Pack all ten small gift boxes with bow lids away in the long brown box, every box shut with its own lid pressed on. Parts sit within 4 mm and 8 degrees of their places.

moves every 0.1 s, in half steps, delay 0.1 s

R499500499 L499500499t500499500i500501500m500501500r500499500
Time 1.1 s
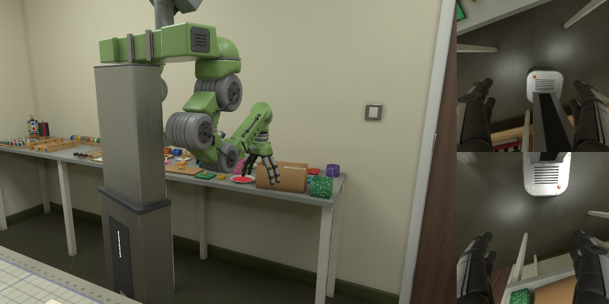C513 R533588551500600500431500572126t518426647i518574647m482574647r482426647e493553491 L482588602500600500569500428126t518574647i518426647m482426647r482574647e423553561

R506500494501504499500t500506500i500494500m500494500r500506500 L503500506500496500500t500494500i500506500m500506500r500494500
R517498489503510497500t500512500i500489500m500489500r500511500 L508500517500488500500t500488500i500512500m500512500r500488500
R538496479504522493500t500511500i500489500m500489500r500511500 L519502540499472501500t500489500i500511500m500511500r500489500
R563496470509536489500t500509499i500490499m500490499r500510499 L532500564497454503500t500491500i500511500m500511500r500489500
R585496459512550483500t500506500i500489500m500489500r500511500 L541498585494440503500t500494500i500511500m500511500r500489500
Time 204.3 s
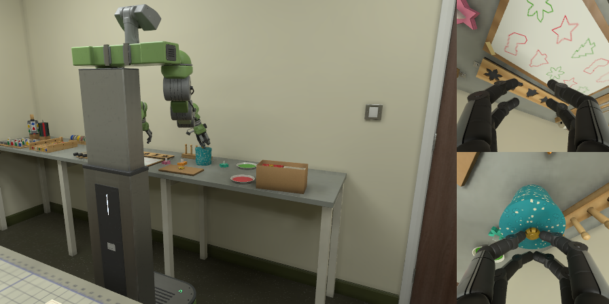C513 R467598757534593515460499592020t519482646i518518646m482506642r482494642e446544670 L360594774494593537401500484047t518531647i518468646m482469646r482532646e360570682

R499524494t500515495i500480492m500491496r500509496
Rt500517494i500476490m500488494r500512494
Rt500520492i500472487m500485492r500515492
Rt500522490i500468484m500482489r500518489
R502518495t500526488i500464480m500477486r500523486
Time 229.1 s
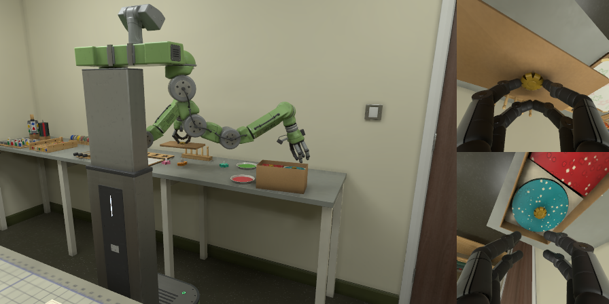C513 R595587627537593505485501599035t519474647i518526646m482525646r482475647e503558606 L434584727497593538400500493033t518523646i518474646m482495640r482505640e388570661

B497462500
B496457501
B496453501
B495450500
B495447500
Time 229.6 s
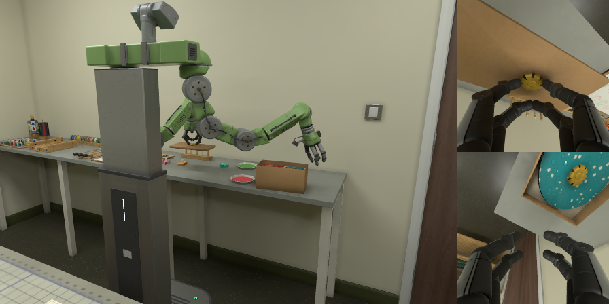C513 R615587614537593505484500599035t519474647i518526646m482525646r482475647e525558592 L454584714497593538400500492033t518523646i518474646m482495640r482505640e410570646

B495444500
B495441500
B494439500
B494437501
B494436501
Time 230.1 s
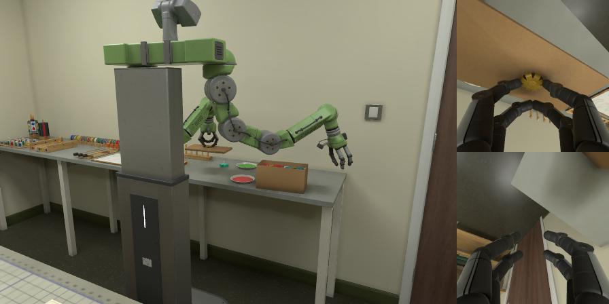C513 R638587599537593505485500599035t519474647i518526646m482525646r482475647e546558579 L477584699497593538400500492033t518523646i518474646m482495640r482505640e431570633

B494436500
B494435500
B495436500
B495436500
B494438500
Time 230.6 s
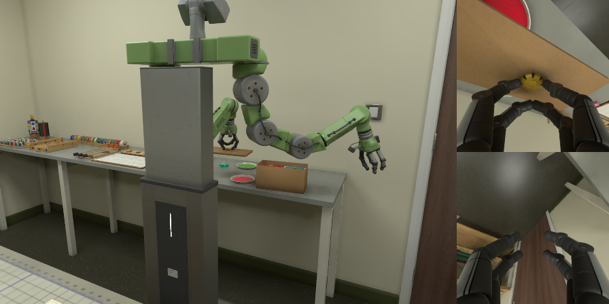C513 R667588581537593506484500599035t519474647i518526646m482525646r482475647e574558560 L505584681497592538400500492033t518523646i518474646m482495640r482505640e460570615

B494439500
B494441500
B495443500
B495447501
B496450501
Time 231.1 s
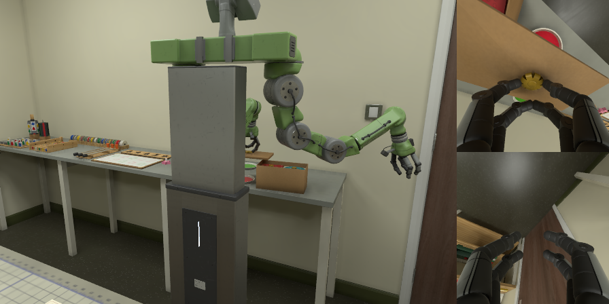C513 R694588564537593506484500599035t519474647i518526646m482525646r482475647e601558543 L532584663497592538400500492033t518523646i518474646m482495640r482505640e486570597

B496454500
B496458500
B496462500
B497466500
B498471500
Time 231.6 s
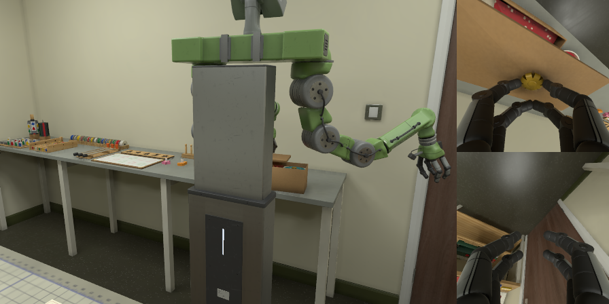C513 R714588551537593506484500599035t519474647i518526646m482525646r482475647e621558530 L552584651497592538400500492033t518523646i518474646m482495640r482505640e506570584

B498477500
B498482500
B499487500
B499493500
hold
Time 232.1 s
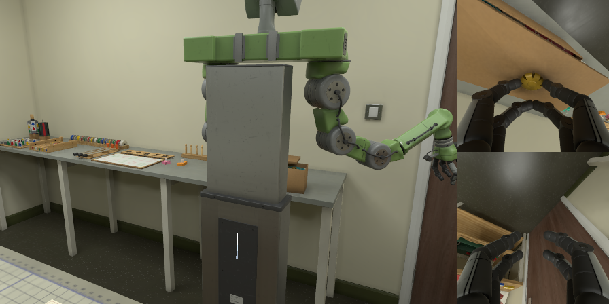C513 R724588545537593506484500599035t519474647i518526646m482525646r482475647e631558524 L562584644497592538400500492033t518523646i518474646m482495640r482505640e516570578

hold
hold
hold
hold
L511502486503498496500
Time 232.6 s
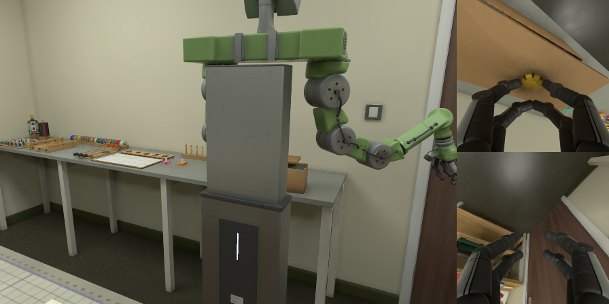C513 R723587545537593505484500599035t519474647i518526646m482525646r482475647e631558524 L561584644497593538400500492033t518523646i518474646m482495640r482505640e516570578

L522504476507498492500e497510484
L526506472508498489500
L523508474508498489500
L515508484
L505510493
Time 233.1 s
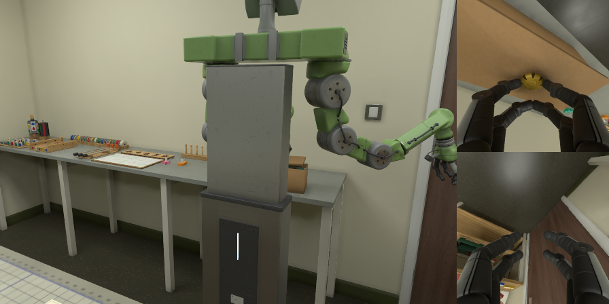C513 R724588545537593506484500599035t519474647i518526646m482525646r482475647e631558524 L568586638502590543401507491033t518523646i518474646m482495640r482505640e515573573

L502514499i501542480m500517490r500483490
L501516502
L505512502
L510506502
L512502503
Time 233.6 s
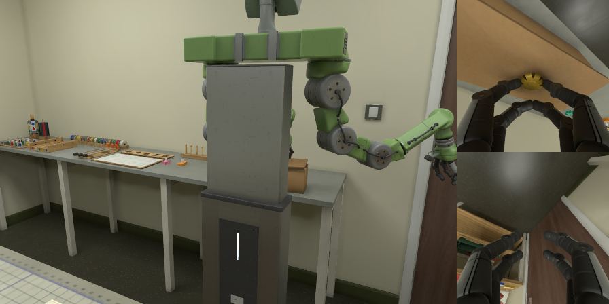C513 R724588545537593506484500599035t519474647i518526646m482525646r482475647e631558524 L569589639502590543401507491033t518523646i518474646m482495640r482505640e515575573

L512502503
L508504503497500504500
L505506502495500504500
L503510501494500505500
L500514500494500505500
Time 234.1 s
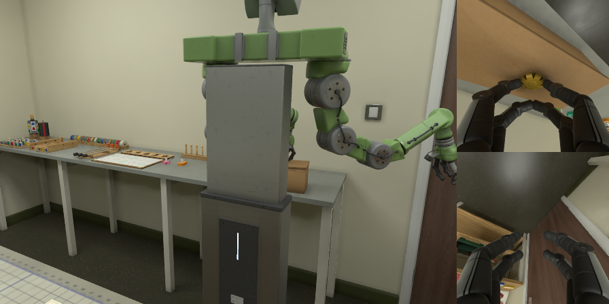C513 R724587545537593506484500599035t519474647i518526646m482525646r482475647e631558524 L572591640500591542401505490033t518523646i518474646m482495640r482505640e518574575

L498518501495500504500
L497524499497500504500
L495524498
Lt501471487i500540481
hold
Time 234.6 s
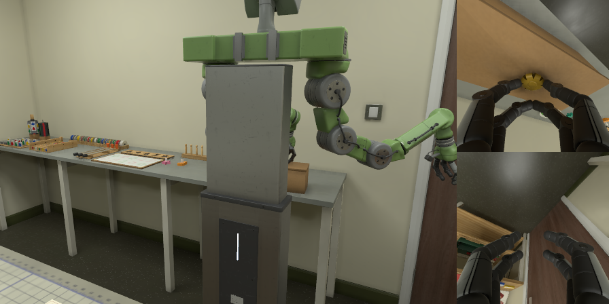C513 R724587544537593506484500599035t519474647i518526646m482525646r482475647e631558524 L572593640497592539401501490033t518523646i518474646m482495640r482505640e520573576

hold
L497510499t500478492i500532488m500513493r500487493
L497498499t500492498i500512497m500505498r500495498
L497496499t500501500i500500501m500499500r500501500
Lt500501500i500499500m500499500r500501500
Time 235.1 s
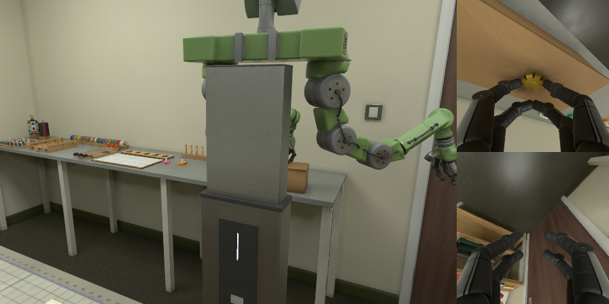C513 R724588545537593506484500599035t519474647i518526646m482525646r482475647e631558524 L572592640497593538400500490034t518524647i518474646m482495641r482506641e520572577

L495496498t500501500i500498500m500499500r500501500
Lt500501500i500498500m500498500r500502500
L496496500t500505499i500495499m500492501r500508501
L497492499t500507500i500492500m500482504r500518504
L497484499t500504500i500494500m500481505r500519505
